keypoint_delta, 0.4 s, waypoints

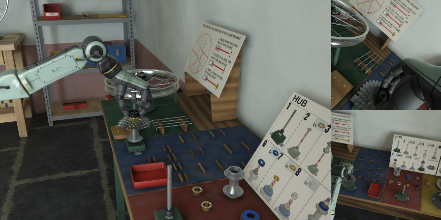R -114 440 1062, -1 100 0, 92 1 38, 33, tips 19 30 149, 31 82 150, 8 81 149, -13 49 71. Base. Camera 586, 0 38 92, 100 1 0

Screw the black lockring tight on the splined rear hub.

R501500501511500523490500477t502518495i499492498m500492497r500501497 B500500500
